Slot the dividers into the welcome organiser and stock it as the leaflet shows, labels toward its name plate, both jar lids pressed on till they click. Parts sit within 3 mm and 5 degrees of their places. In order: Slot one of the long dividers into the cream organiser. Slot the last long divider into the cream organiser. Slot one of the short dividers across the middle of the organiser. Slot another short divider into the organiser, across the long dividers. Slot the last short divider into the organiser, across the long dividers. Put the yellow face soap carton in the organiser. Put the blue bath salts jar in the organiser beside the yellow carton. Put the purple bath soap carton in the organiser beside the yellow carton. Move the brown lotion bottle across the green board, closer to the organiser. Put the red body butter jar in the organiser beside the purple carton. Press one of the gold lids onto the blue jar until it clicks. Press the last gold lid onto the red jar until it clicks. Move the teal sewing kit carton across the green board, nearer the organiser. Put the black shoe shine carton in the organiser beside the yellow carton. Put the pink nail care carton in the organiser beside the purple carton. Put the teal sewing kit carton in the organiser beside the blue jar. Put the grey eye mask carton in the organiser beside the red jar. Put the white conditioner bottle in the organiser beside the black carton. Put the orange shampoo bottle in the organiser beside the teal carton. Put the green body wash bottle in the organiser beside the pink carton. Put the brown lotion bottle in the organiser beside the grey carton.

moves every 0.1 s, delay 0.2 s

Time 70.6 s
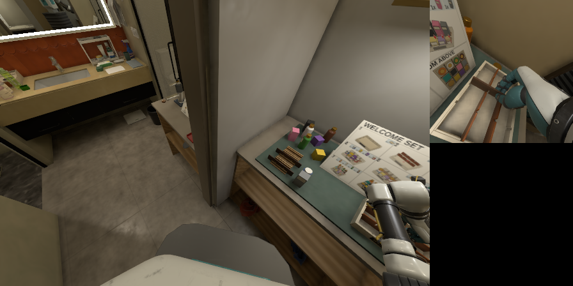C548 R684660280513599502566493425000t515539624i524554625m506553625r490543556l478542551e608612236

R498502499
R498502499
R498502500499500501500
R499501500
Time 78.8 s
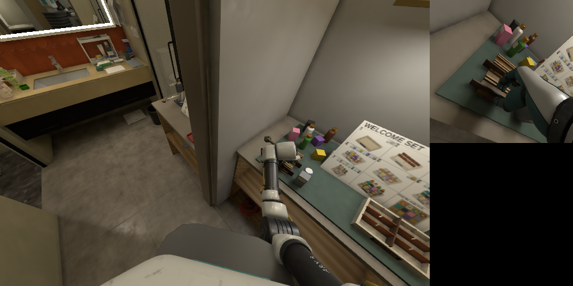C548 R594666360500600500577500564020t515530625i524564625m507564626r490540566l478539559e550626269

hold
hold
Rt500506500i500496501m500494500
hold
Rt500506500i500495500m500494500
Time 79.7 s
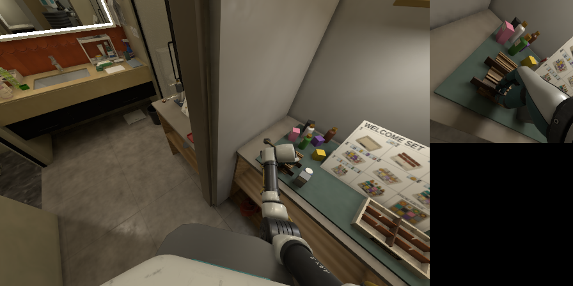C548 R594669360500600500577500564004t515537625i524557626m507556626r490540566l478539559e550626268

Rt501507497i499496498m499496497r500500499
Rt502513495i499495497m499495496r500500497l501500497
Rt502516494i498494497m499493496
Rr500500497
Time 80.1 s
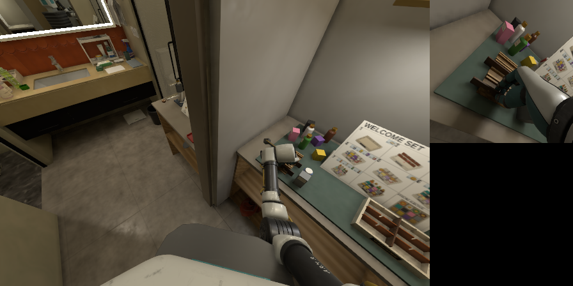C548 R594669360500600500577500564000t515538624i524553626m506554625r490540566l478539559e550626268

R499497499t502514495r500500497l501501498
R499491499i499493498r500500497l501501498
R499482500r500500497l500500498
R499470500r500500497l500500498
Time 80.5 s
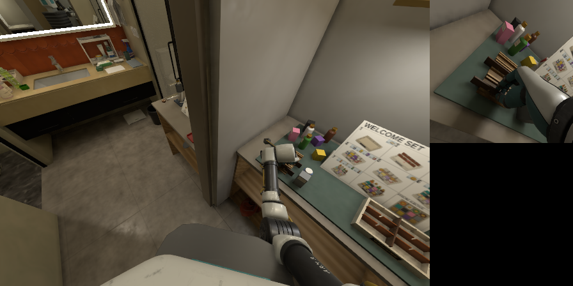C548 R594668360500600500577500564000t515539624i523554625m506554625r490540562l479540556e550626268

R499461499
R504453495500502500500r500501497l500501498
R511452489499505500500
R524462480499510499500
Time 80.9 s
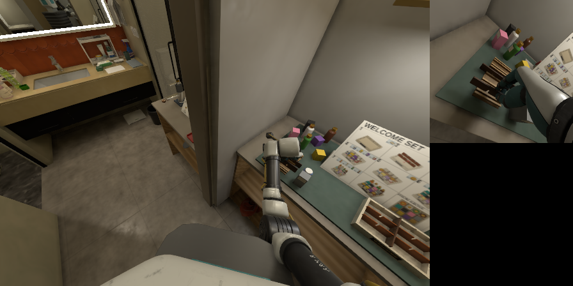C548 R595657360500600500577500563000t515539624i524553626m506553625r490540559l479540553e550626269

R536477471499515499500r500501499l500501499
R542490465499519500500
R544496463499522500500
R543500463499523500500m500494497r499502499
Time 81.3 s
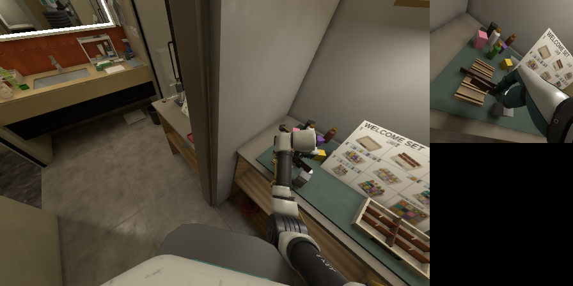C548 R606644351501600499586500551000t515539624i524553626m506553625r490541557l478541551e556625270

R543502463499524500500
R542502463500525500500
R542503463500525500500
R542504463500525500500
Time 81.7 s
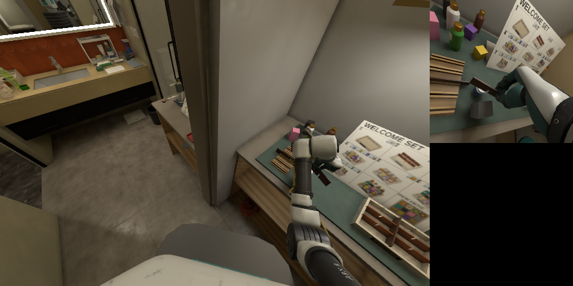C548 R623645337500600499598501521000t515539624i524553626m507554625r490543556l478542551e569626264

R542504463500526500500
R542504463500526500500
R541505463500525500500
R542506462500525500500
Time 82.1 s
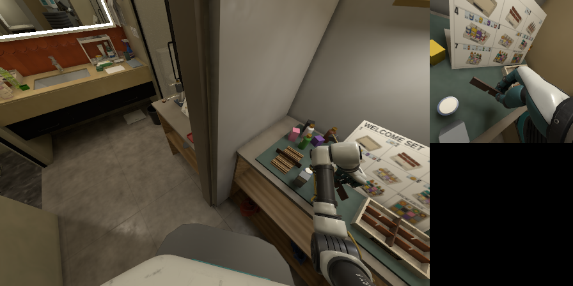C548 R642648321499600500598501481000t515539624i524553626m507554625r490543556l478542551e585623256

R541506462500525499500
R541506461500526499500
R539507461500525499500
R538508462500523499500
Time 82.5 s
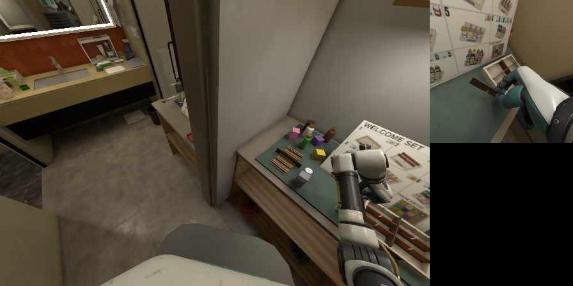C548 R657650308499600500588501452000t515539624i524553626m507554625r490543556l478542551e594619252

R536509464499521499500
R527510472499517500500
R517510481500511500500
R507506491500505500500
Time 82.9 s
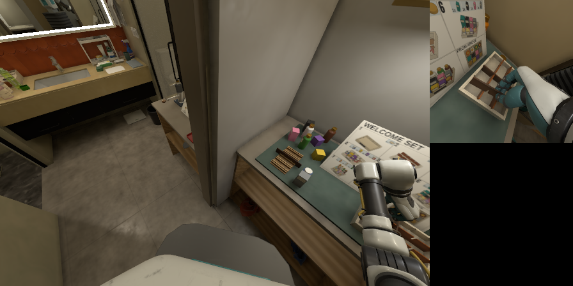C548 R673655294500600500569500428000t515539624i524553626m507554625r490543556l478542551e603613249

R501501497500502499500
hold
hold
hold
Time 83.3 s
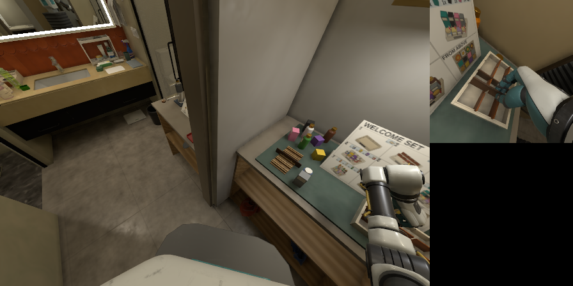C548 R676657291500600500563500423000t515539624i524553626m507554625r490543556l478542551e605611249

R499499499499500499500
R499500499498500498500
R498500499497500497500
R498500500497501496500
R498500500
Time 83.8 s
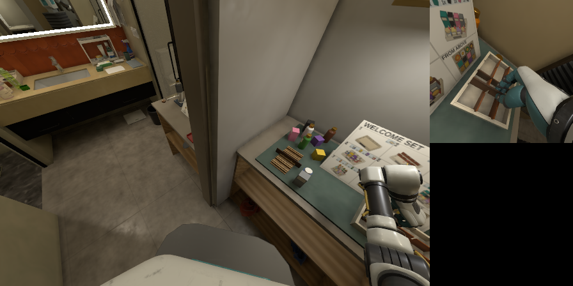C548 R676658290501600499563498423000t515539624i524553626m507554625r490543556l478542551e604611250

R499500499
R499501499
R499501499
R499502500
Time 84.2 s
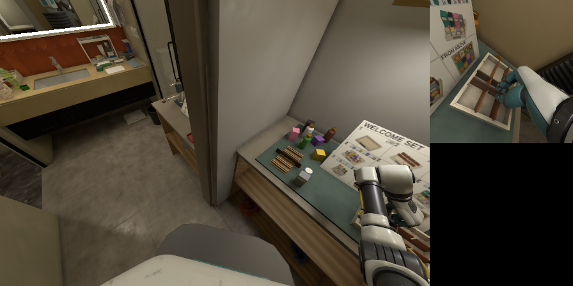C548 R676658290504600496562494422000t515539624i524553626m507554625r490543556l478542551e603612251

R499502500
hold
hold
hold
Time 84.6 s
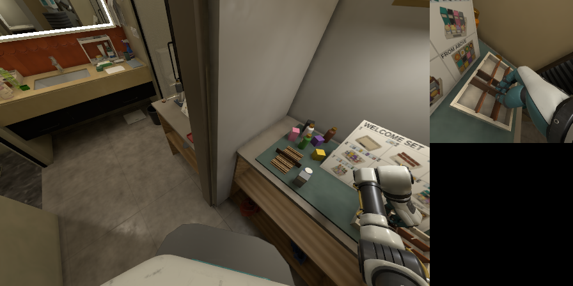C548 R676660290504600496562494422000t515539624i524553626m507554625r490543556l478542551e603612252

hold
R498499500498500501500
R498500500498500502500
R499502500
R500503499
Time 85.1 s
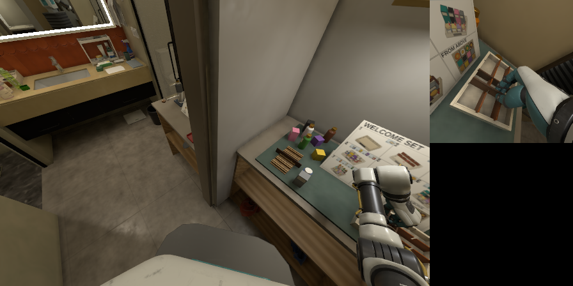C548 R676660291503600495562494422000t515539624i524553626m507554625r490543556l478542551e602612253

R500502500
R499501500
R498500500501500499500
R498501498501500498500
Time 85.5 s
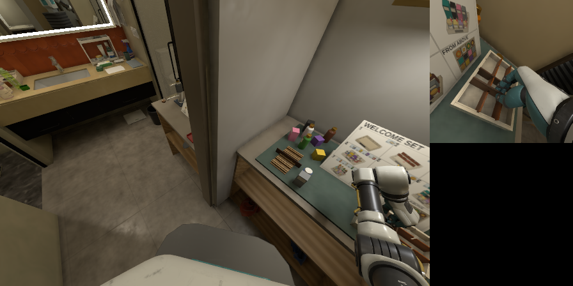C548 R676662291503600494563494422000t515539624i524553626m507554625r490543556l478542551e602612254

R498502498501500498500
R498501498501500498500
R498500499501500499500
hold
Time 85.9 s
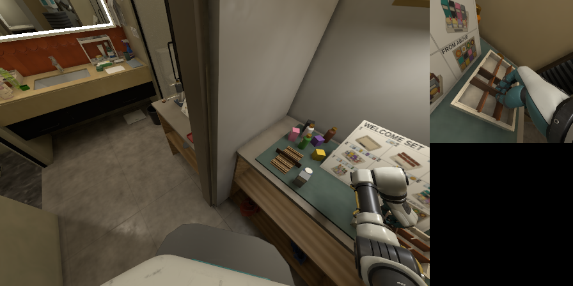C548 R676663290505600496562494422000t515539624i524553626m507554625r490543556l478542551e602613253

hold
R499498500
R499499500
hold
R498499500
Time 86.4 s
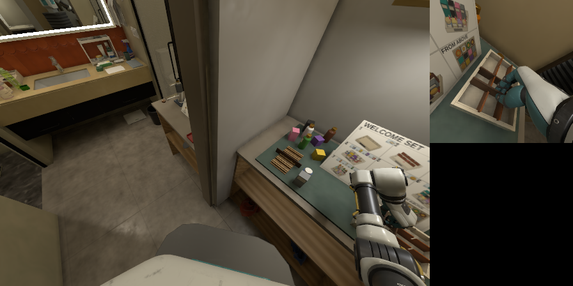C548 R676664290505600496562494422000t515539624i524553626m507554625r490543556l478542551e601613253

R497499499
R498499498
hold
R500498499
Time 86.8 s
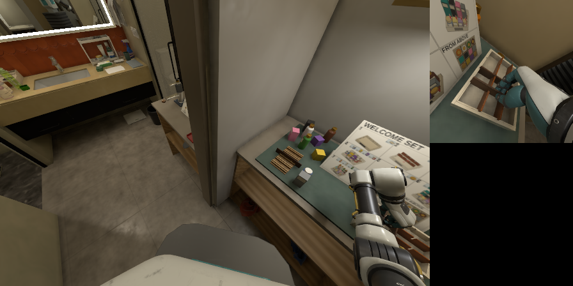C548 R676664290505600496562494422000t515539624i524553626m507554625r490543556l478542551e601613253

hold
R499499500
hold
hold
hold
